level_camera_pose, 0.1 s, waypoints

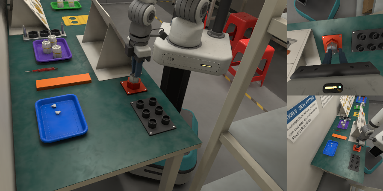R 21 498 760, 0 100 0, 41 0 -91, 21. Camera 579, 6 62 78, 100 -10 0
R505624440500600500541500409021

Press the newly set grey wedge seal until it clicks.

R505625440500600500540500408021
